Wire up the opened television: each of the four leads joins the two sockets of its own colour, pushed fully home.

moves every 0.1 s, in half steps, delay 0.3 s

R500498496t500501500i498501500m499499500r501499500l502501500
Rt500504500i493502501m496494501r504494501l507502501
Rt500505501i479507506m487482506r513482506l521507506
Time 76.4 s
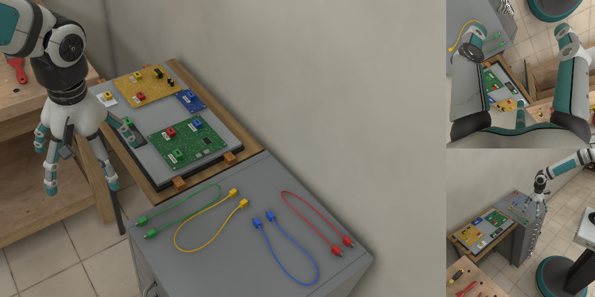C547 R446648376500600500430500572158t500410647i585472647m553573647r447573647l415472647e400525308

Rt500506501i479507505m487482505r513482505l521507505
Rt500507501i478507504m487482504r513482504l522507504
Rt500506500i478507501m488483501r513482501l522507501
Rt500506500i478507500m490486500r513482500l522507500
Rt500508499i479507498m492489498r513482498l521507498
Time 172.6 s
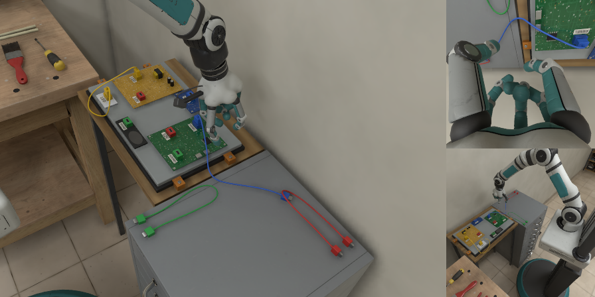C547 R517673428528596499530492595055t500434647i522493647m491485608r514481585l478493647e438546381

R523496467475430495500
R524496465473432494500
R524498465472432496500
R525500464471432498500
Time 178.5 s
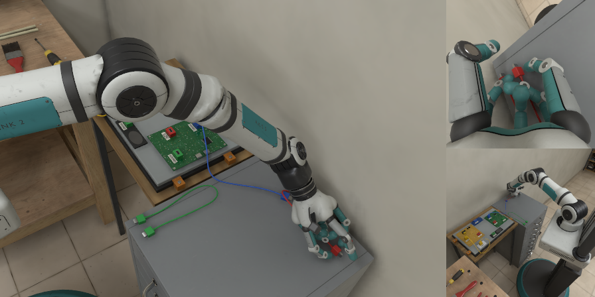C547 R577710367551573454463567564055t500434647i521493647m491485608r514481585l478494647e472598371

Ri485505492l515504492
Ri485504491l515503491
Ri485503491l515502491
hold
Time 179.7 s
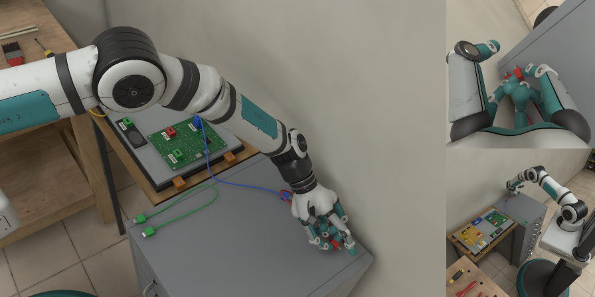C547 R575702368549573452470566569055t500434647i512498645m491485608r514481585l489499645e470590372

R426460536517558487500
R421478538518560485500
R419488537518560485500
R420494535518562485500
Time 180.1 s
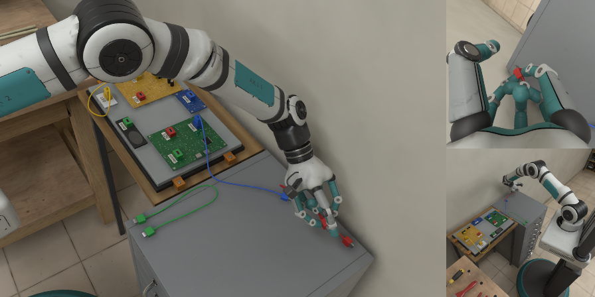C547 R564688374537574444505559581055t500434647i512498645m491485608r514481585l489499645e465580377

R423494534518562485500
R424496533518562485500
R426496534520562486500
R427496535520564486500
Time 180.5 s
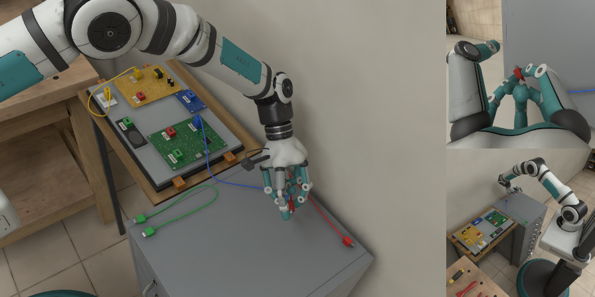C547 R546686383520578441548545576055t500434647i512498645m491485608r514481585l489499645e461575381

R429496536519564483500
R430496538519562483500
R431496541521562484500
R433496545520562486500
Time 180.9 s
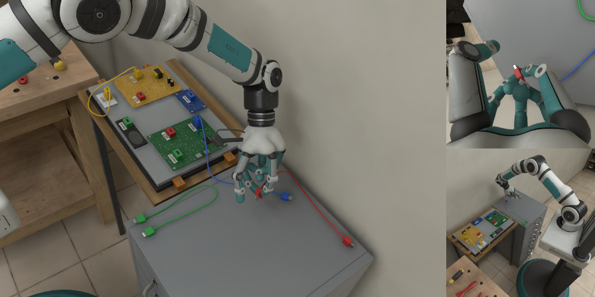C547 R530685390503585447582528550055t500434647i512498645m491485608r514481585l489499645e457569383

R436496548520562486500
R440496553521562484500
R441494556519562483500
R442494561518562485500
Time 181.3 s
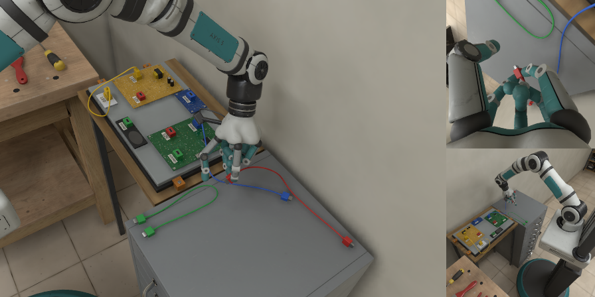C547 R515685401493592461599512510055t500434647i512498645m491485608r514481585l489499645e452562383

R444494567520560486500
R443496569520558486500
R443498569518556485500
R443504569517552487500
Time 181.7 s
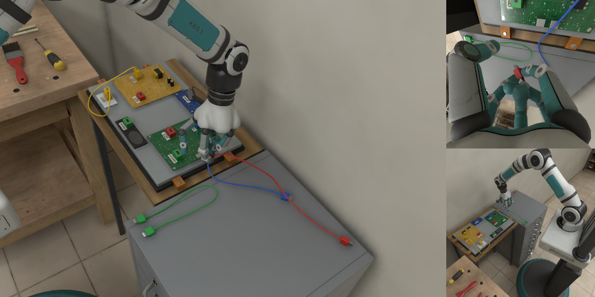C547 R502684414490597478594501465055t500434647i512498645m491485608r514481585l489499645e445555384

R444512567516548488500
R453522554513538489500
R465530538509528492500
R478530522506518497500
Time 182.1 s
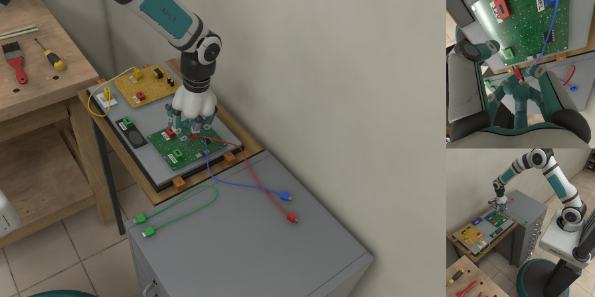C547 R490685430496600493572499430055t500434647i512498645m491485608r514481585l489499645e438550387

R489526512
R496514502503502499500
hold
hold
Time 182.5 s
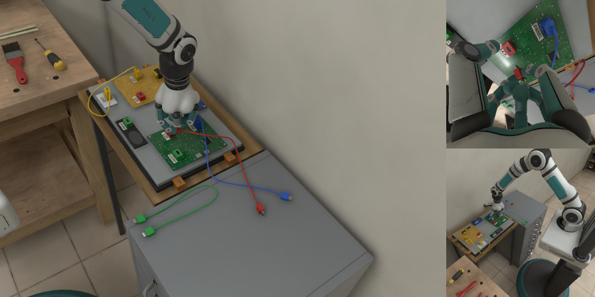C547 R483692439500600499557500418055t500434647i512498645m491485608r514481585l489499645e436552391

hold
hold
hold
hold
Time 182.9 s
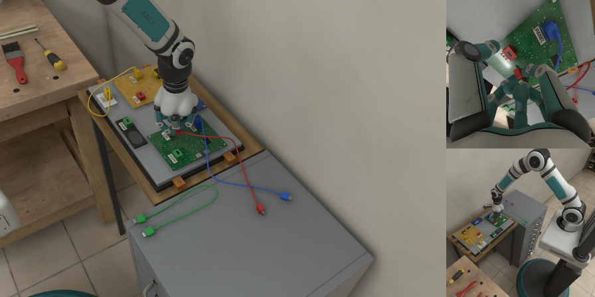C547 R483693439500600500557500418055t500434647i512498645m491485608r514481585l489499645e436552391

hold
R502498497
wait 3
R499506497495504497500
R498514499491506495500
R496520502487508495500
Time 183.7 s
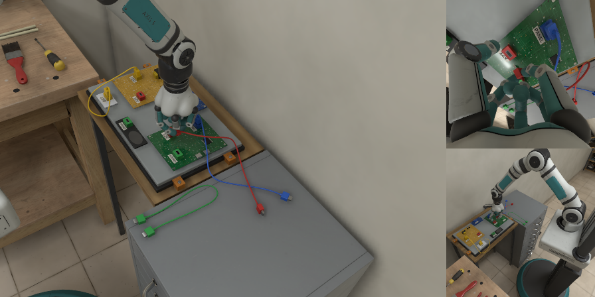C547 R483693439500600500557500418055t500434647i512498645m491485608r514481585l489499645e437552391

R496520502487510495500
R494512506491506495500
R491498511
R489492512
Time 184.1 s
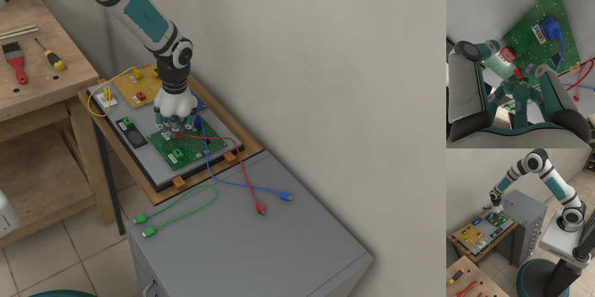C547 R483696439503600493552492415055t500434647i512498645m491485608r514481585l489499645e437556396

R490490510
R489492512
R491494511
R494496506
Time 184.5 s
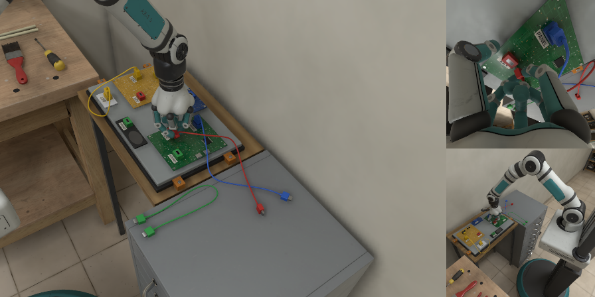C547 R481697442505599490551489415055t500434647i512500645m491485608r514481585l490500644e435557397

hold
R501494494
R504488493
R500484500498498499500
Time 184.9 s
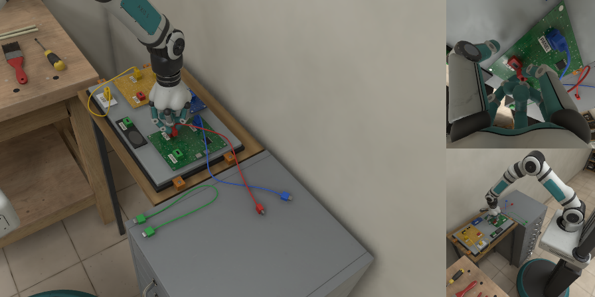C547 R480696444505599490551489415055t500434647i512500645m491485608r514481585l490500644e434557398

R495484509495496497500
R489490515492494493500
R487498518493492492500
R489500515494494494500
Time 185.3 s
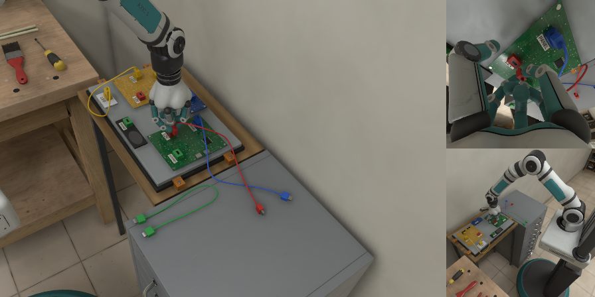C547 R480694444505599489552488415055t500434647i512499645m491485608r514481585l490500644e433556398

R492500509
R496500502498500499500
hold
hold
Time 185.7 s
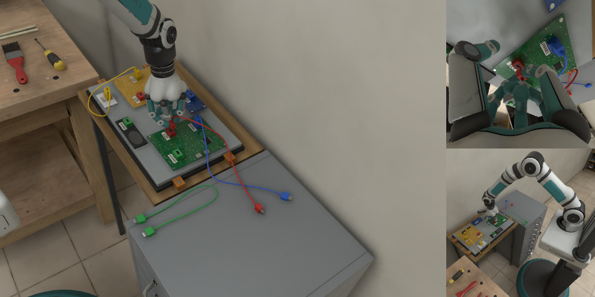C547 R478693448510598484555481418055t500434647i512499645m491485608r514481585l490500644e430557401

hold
hold
R498500499504502498500
R498500499507506495500
R498500496
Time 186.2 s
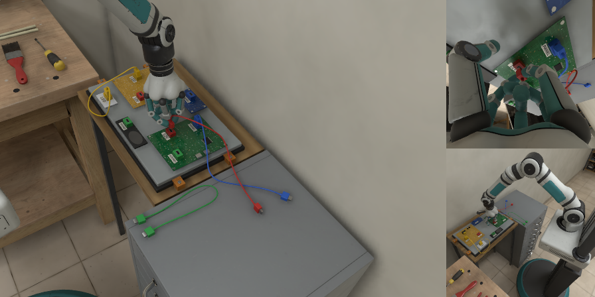C547 R477694448511598484555481418055t500434647i512499645m491485608r514481585l490500644e430557401

R499502493504502498500
R502504492
R500504491
R499506495
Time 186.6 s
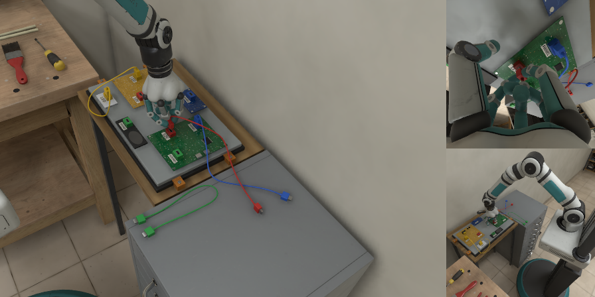C547 R477694448513598487552482416055t500434647i512499645m491485608r514481585l490500644e430556401

R499506497
R501508498
R500508496
R500508496
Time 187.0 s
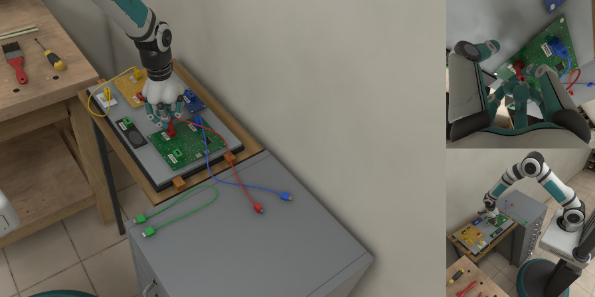C547 R477695448513598487552482416055t500434647i512499645m491485608r514481585l490500644e430556401

hold
hold
hold
hold
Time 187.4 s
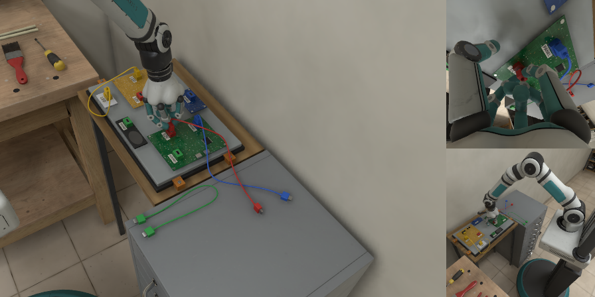C547 R477696448513598488552483416055t500434647i512500645m491485608r514481585l490500644e430557401

R498504496509500505500
R498506496519498511500
R497506494526496515500
R496504495527496513500
R498504496517496507500
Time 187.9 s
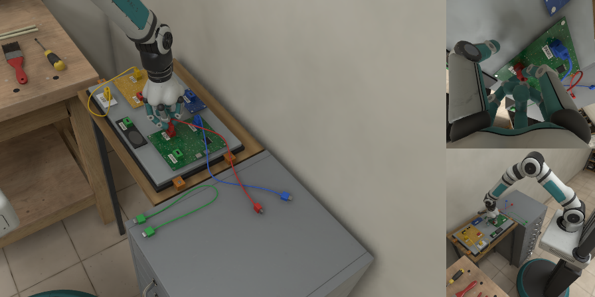C547 R477696448510599494552490415055t500435647i512500645m491485608r514481585l490501643e431556399

hold
R498502499502500501500
hold
hold
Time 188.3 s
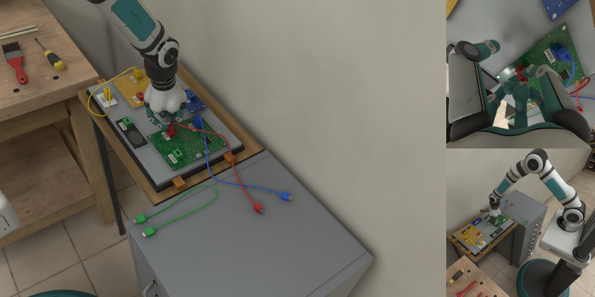C547 R477697448504600506555503416055t500434647i512500645m491485608r514481585l490501644e433554396

Rm501504510
hold
Rm501504510
Rm502503508
Rm502503508
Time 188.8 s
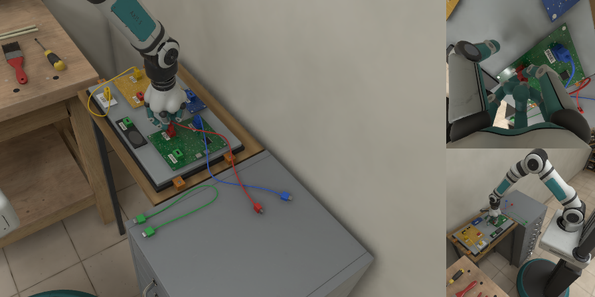C547 R477697448504600507555504416054t500434647i513501645m491487614r514482588l490501643e433554396

Rm502503508
Rm503503508
hold
hold
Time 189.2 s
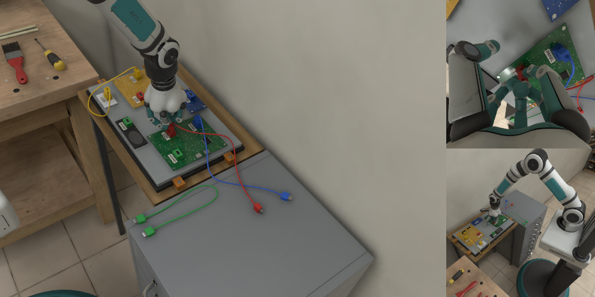C547 R477696448504600507555503416052t500434647i513501645m491488620r513482591l490502643e433554396

R498508499
R498510499
R498512499
R499516497
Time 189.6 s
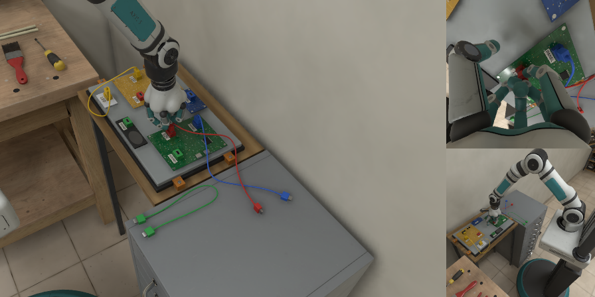C547 R477697448504600507555503416052t500434647i513501645m492488623r513483593l491502643e433554396

R498518496
R499520497m503505508
R498516499
R498518499
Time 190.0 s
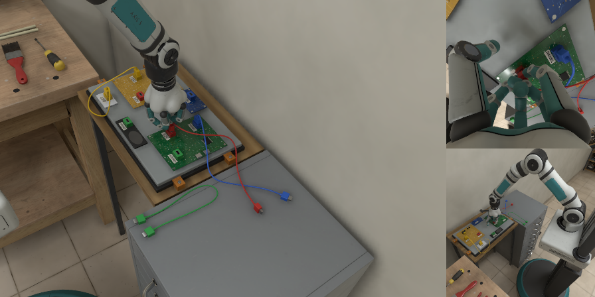C547 R477697448504600507555503416052t500434647i513501645m492488624r513483593l491502643e434555396

R498520499
R499522497
hold
hold
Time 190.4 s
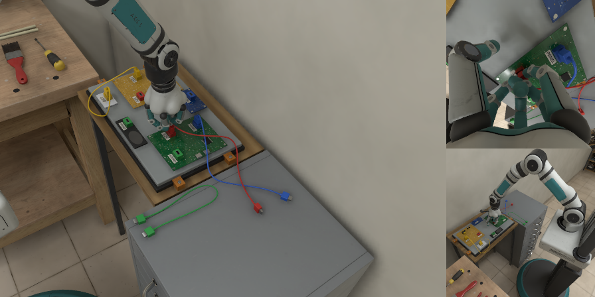C547 R477698448504600507555504416051t500434647i513502645m492489626r513483593l491502642e434555397

R498522499
hold
Rm504505506
Rm507509510
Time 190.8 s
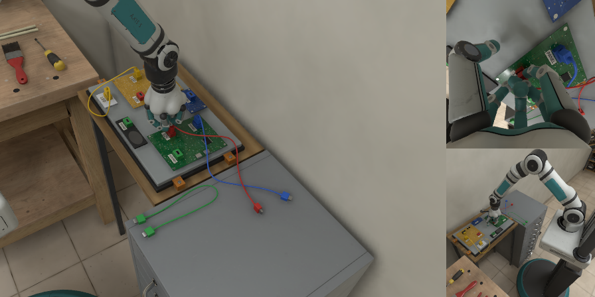C547 R477698448504600507555504416051t500434647i513502644m492489626r513483593l491502642e434555397

Rm510513514
Rm511513514
hold
R499522497m512513514
R498520496500500500500
R498514496
R499508497
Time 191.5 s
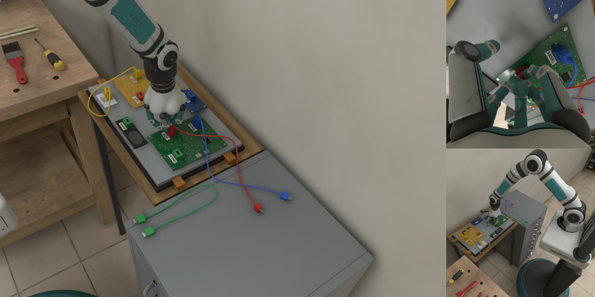C547 R477698448505600507555503416051t500434647i513502644m492490627r513483593l491503642e434555397

R499500497
R499494497
Rm502504503
Rm501505503
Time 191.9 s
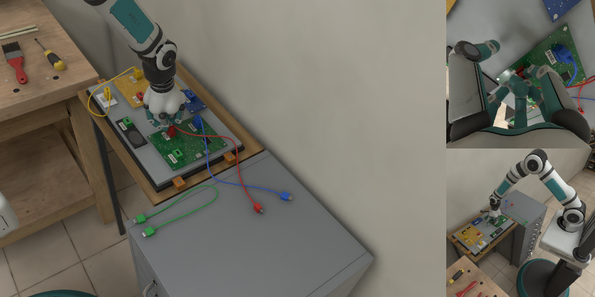C547 R476698448505600507554503416050t500434647i514502645m494491629r513483593l491503643e433554396

R499496497m501507504
Rm502505504
Rm502503503
hold
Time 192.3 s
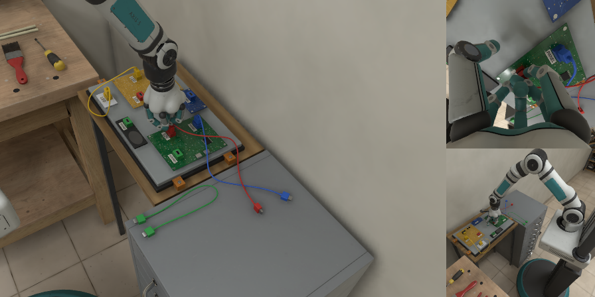C547 R476697448505600507554503416050t500434647i514502646m494491629r513483593l491502643e433554396

Ri502498498m497497492l495498500
Ri509497500m494493488l491497501
Rm494493487l491497500
Ri509497500m496495488l491497500
Ri505496501l491495502
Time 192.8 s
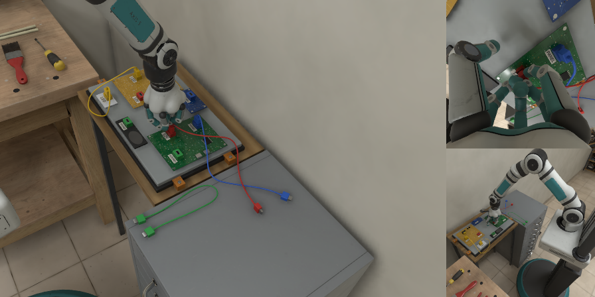C547 R476697448505600507555503416052t500434647i516501644m491488622r513483593l488501643e433554396

Ri501495501m497497490r500501502l495495503
Ri498496502m497497490l498496503
Rm497497490l500497502
Rm497497490
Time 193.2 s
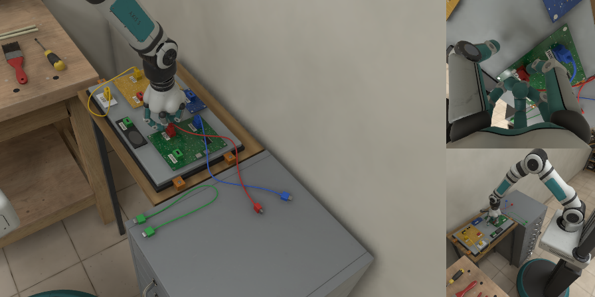C547 R476697448505600507555503416055t500434647i524496646m490485616r513482590l478496645e433554396

Ri499499500m497497489l501499500
hold
Rm497497489l501500500
Rm497498489
R500496496
R501480494m497498489
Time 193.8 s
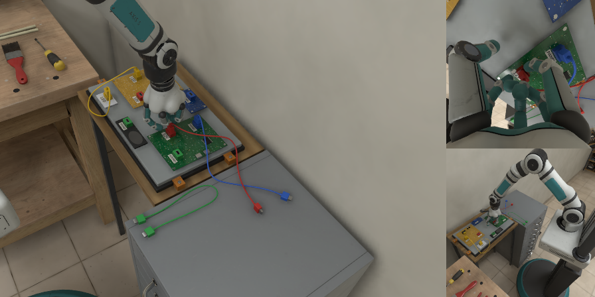C547 R476697448505600507555503416055t500434647i522493647m490485611r513482587l479493646e433554396

R500462491m497497488
R500446488
R500434484501496503500
R502422471501484510500m496498488
R506412457503470518500
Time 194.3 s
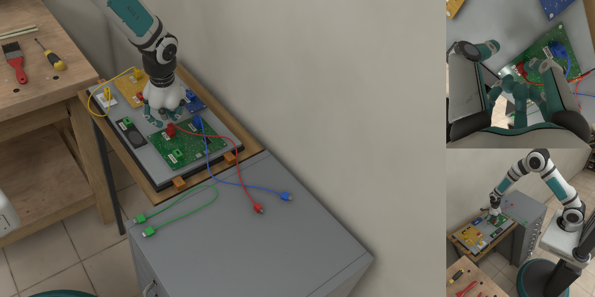C547 R476690447505600507555503416055t500434647i522493647m491485610r514482586l479493646e431549393

R508418438505460524500
R511434421504454525500
R512456410505450528500m497497488
R513474404504448530500
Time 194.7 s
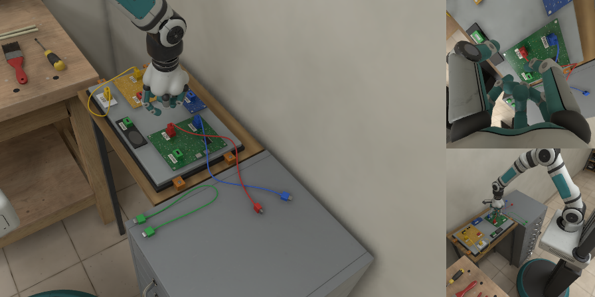C547 R477673438492599509569512429055t500434647i522493647m490485609r514481585l479493646e429540381

R515494401505448531500
R513510401505446531500m497498488
R508530405504446530500
R503546414504446530500
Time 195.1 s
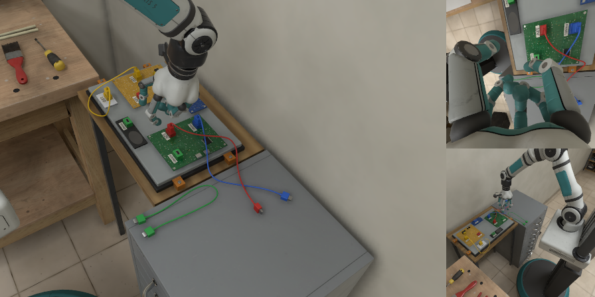C547 R479666418468595506586531460055t500434647i522493647m491485608r514481585l479493646e435539373

R497566425504448530500
R492580438505448528500m497498488
R488588452504452525500
R487588463503458523500
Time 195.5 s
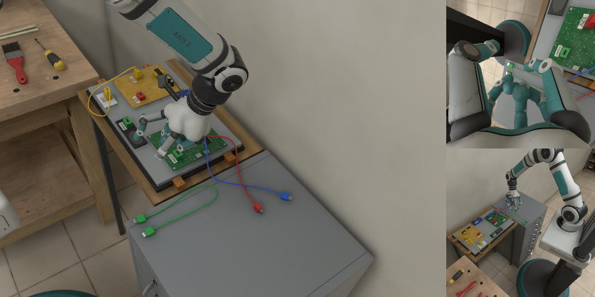C547 R479676400448585493585552497055t500434647i522493647m491485608r514481585l479493646e448550372

R487578470502466517500
R489564475502474513500
R490546481501484507500
R493532484501492503500
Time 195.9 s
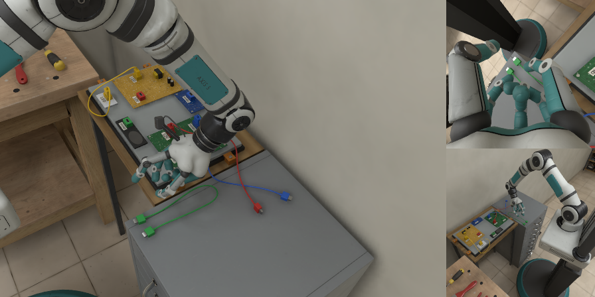C547 R477694390439575477571566524055t500434647i522493647m491485608r514482585l479493646e458567377

R496516491
R498504496
hold
Rm497498488
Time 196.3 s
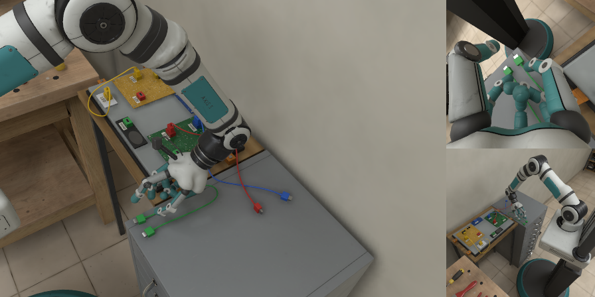C547 R475702387438573472566568530055t500434647i522493647m491485608r514482585l479493646e461573378

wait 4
R498500499m497497488
hold
hold
hold
R494504499
R489512496500498500500
R480520491501496503500
R476526489502494504500
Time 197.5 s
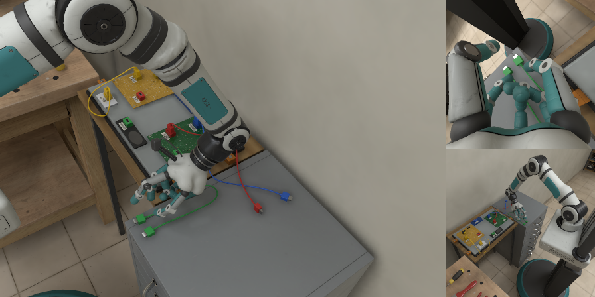C547 R475702387438573472567568530055t500434647i522493647m491485607r514482584l479493646e461573379

R475528488502494504500
R476524489
R481518489
R488512493
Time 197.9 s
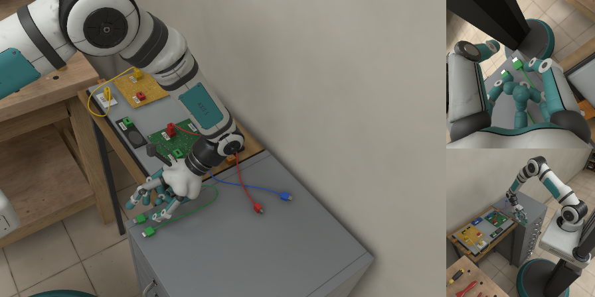C547 R471708385437572471564569533055t500434647i522493647m491485607r514482584l479493646e462576380

R493506496
hold
Rl499501501
hold
